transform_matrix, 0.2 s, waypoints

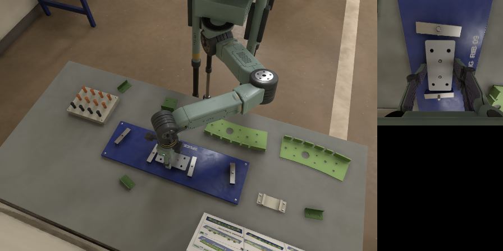R 754 -1 901, 0 0 -100, -100 0 0, 58. Base. Camera 1084 222 1823, -45 -20 -87, -36 93 -3
matrix: 0.002 -1.000 0.000 0.754 -1.000 -0.002 0.003 -0.001 -0.003 -0.001 -1.000 0.901; gripper: 0.058
base: 0.000 0.000 0.000

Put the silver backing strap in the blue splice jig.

matrix: 0.001 -1.000 0.001 0.754 -1.000 -0.001 0.003 -0.001 -0.003 -0.001 -1.000 0.900; gripper: 0.052
